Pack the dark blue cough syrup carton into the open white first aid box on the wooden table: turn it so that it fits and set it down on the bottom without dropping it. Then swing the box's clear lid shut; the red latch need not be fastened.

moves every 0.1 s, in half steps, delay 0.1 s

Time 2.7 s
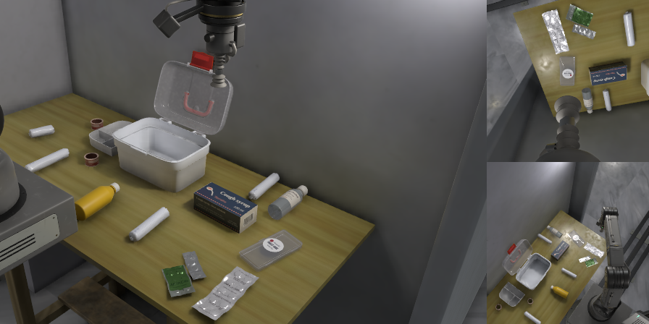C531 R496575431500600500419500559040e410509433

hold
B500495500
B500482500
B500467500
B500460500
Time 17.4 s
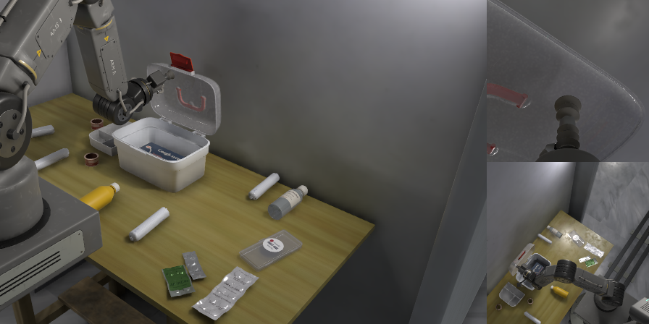C531 R460622560556486581433434534000e427548486

R490498484514500489500
R493500490509500495500
hold
R499500499
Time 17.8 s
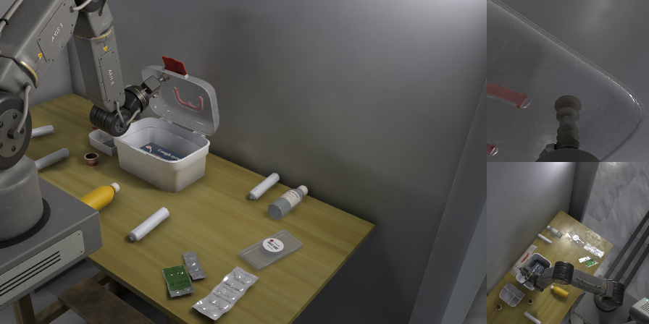C531 R458622557555474580429435528000e426552488

R500500500500500500500
hold
R500500500500500500530
hold
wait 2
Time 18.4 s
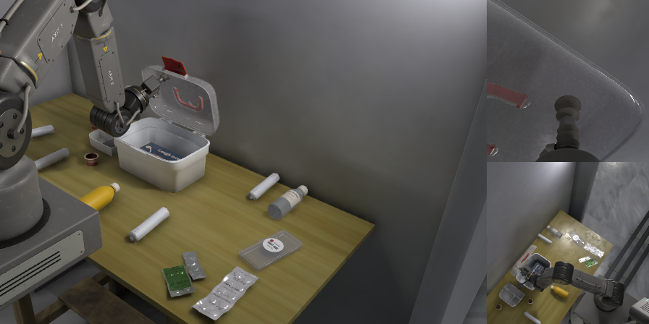C531 R458622557555474580429436528000e426552489

hold
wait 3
R499500499
R496500496497502503500
R493502490493502507500
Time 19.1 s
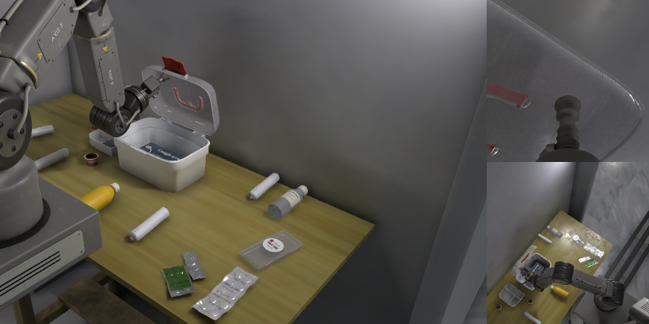C531 R458622557555474580429436528040e426552488

R486504483487502512500
R481508474481502518500
R477508470475502521500
R475506468473502523500
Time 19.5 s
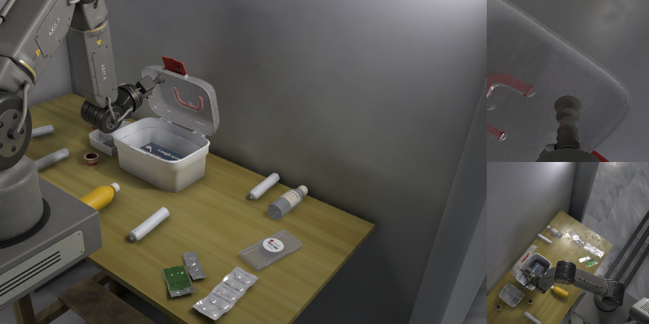C531 R455623553558487581435432535040e426547485

R477502473473504526500
R479500475473504526500
R485494481473504523500
R490488487473504523500
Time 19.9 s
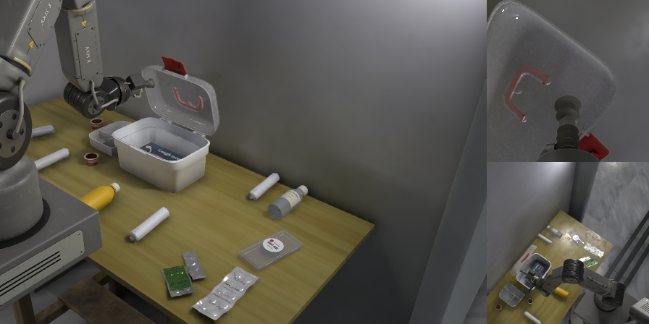C531 R450623547559514579449430551040e424535477

R493484493471504525500
R494482494471504525500
R494480497474502525500
R494482497474502525500
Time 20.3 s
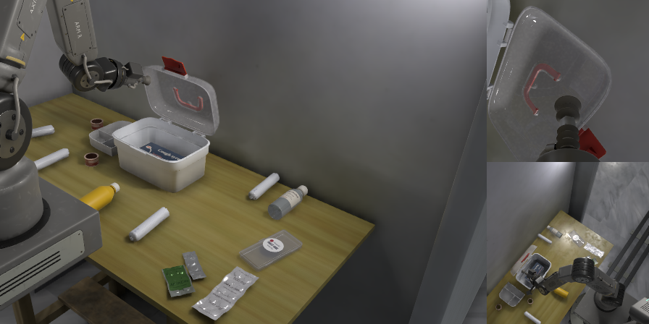C531 R448620545557541571464435566040e422524465

R496482496471504525500
R496482496471504525500
R496482498473504526500
R499484501474504525500e513492482
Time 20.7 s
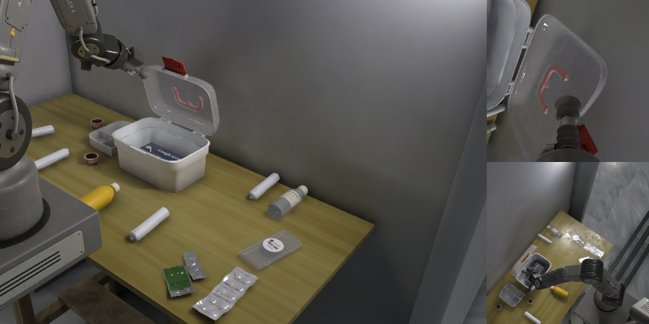C531 R447616544548564559477444580040e419519457

R500484506473504523500e537500490
R506488506471504525500
R505492509473502526500
R507492513473502526500
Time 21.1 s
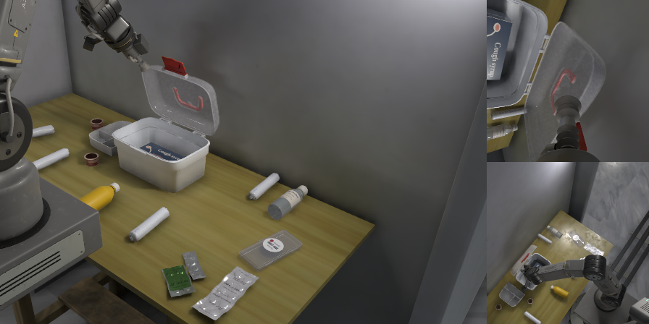C531 R447612545536583543489458590040e425518455

R511494517473502526500
R514496520471502525500
R514498520473502523500
R512498519478502521500e549544531
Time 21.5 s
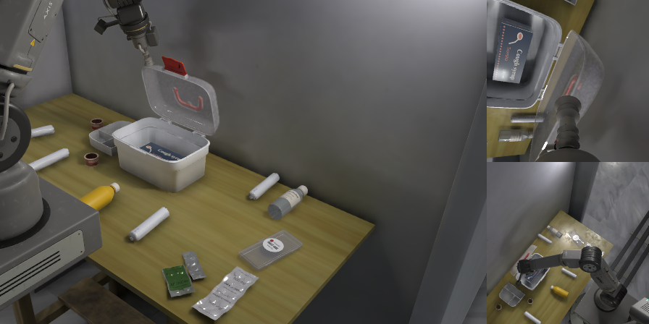C531 R449611549519595524497476597040e436524459

R510498513484502515500e541536519
R507498507490502510500e527524513
Re511512506
hold
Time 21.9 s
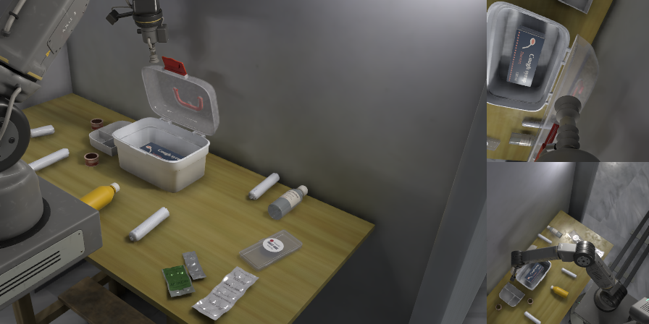C531 R452610552508599511501489599040e445532464

R500500500
hold
R500502500500500500460
R501508501
R501514501
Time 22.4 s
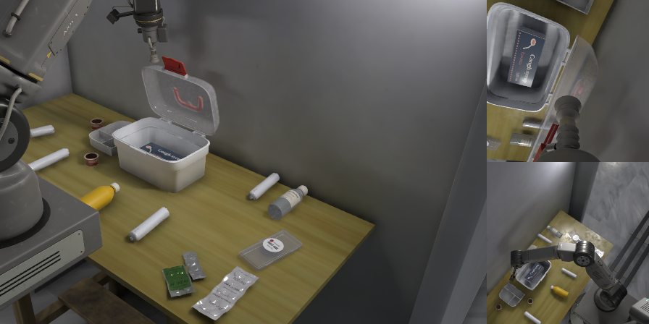C531 R452610552507599511501489599040e445533464

R501516501
R501516501
R501514501
R501510501
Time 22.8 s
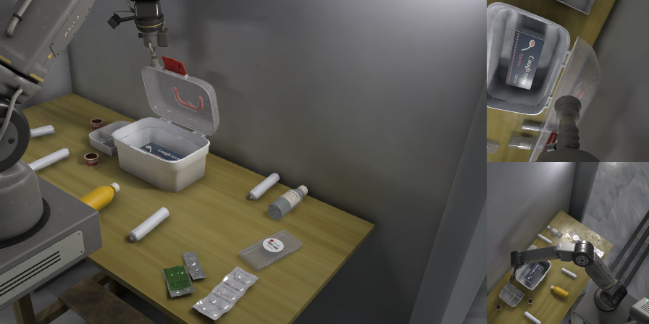C531 R452614552507599511501489599000e446534465

hold
hold
R496504493503500497500
R489506483509500495500
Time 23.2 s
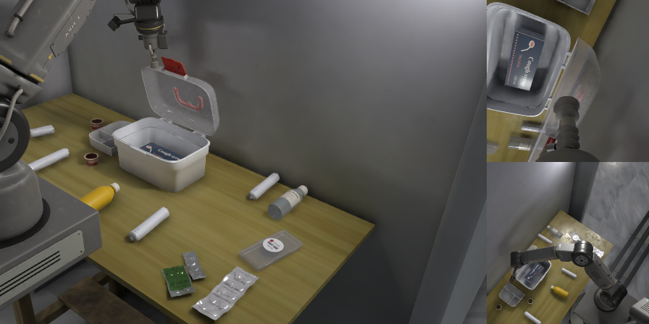C531 R452615552508599510501489599000e446534465

R481508471516500490500
R477512464520500486500
R475518463523502484500
R475522463526502481500
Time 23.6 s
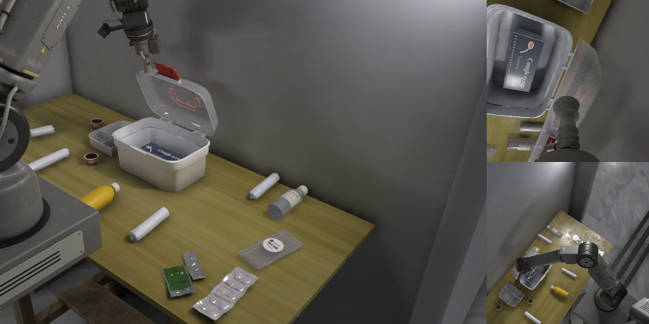C531 R448616547516596521499478598000e441527459

R475526463527500479500
R477528464526500481500
R480530467523500484500
R484530471520500486500
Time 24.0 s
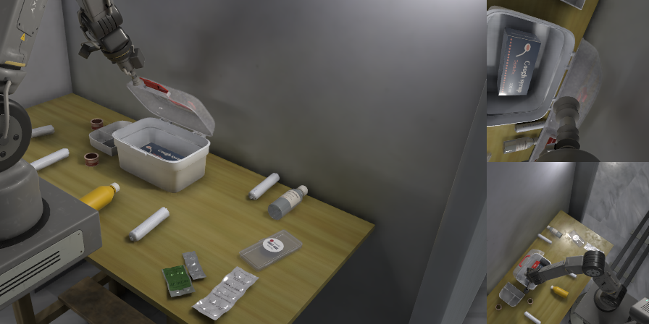C531 R442621539530586540495459591000e427519455

R484532474520500486500e457500513
R485536476522500485500e481508521
R484540477523500484500e504518530
R485546478527500482500e513530546
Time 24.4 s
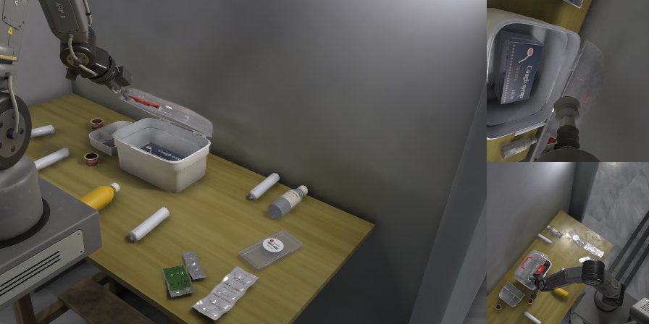C531 R438628533540575553489446584000e418518457

R485550481529498481500
R485552484529498481500
R488554487529500481500
R490550493527500482500
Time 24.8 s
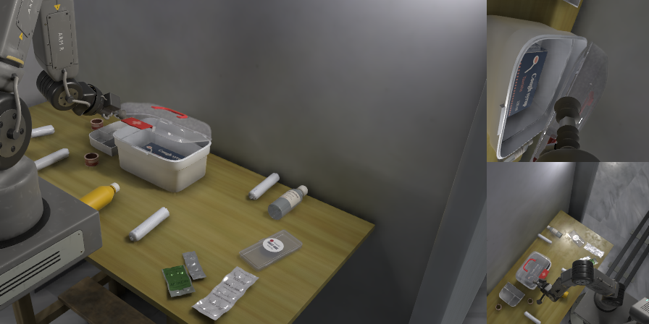C531 R435638528549556567480433571000e420527470

R493544496523500484500
R497532497516500488500
R499520499510500493500
R499510499
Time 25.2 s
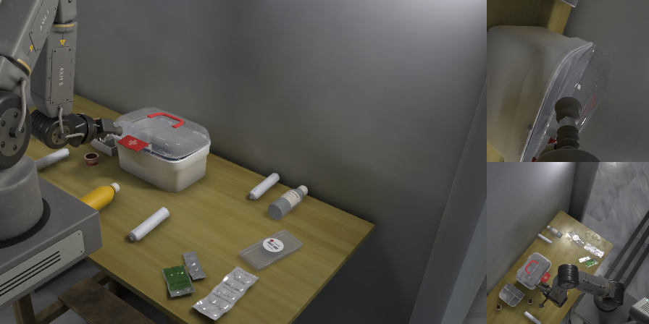C531 R433648526554538575472424559000e419543484

hold
hold
R500500500500498500530
hold
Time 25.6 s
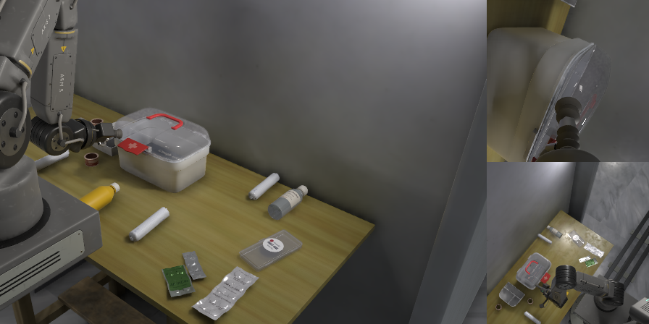C531 R433649526555535576471423557000e419545486

R500500500497500500500
hold
hold
hold
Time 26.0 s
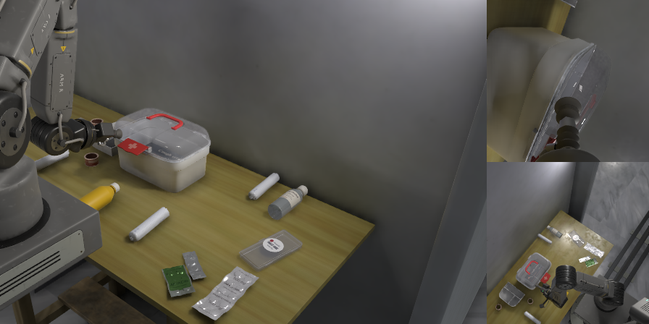C531 R433649526555535576470424557040e419545486

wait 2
R500500500
R496494496497500503500
R492486489494500506500
R493470487486500511500
